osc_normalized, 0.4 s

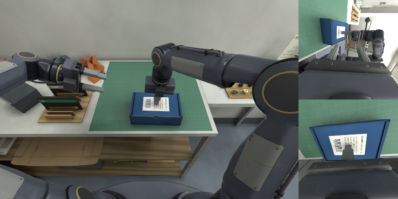R 449 -31 906, 0 9 -100, -4 -100 -9, 0. L 434 173 1025, 6 -93 -37, -1 -37 93, 59. Base. Head 0 49. Camera 50 2 1378, 66 0 -75, 0 -100 0

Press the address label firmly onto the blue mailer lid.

[-0.004, -0.001, -0.091, 0.000, 0.000, 0.000, 1.00, -0.004, -0.003, 0.005, 0.000, 0.000, 0.000, -0.08, 0.000, 0.000, 0.000, 0.000, 0.000]
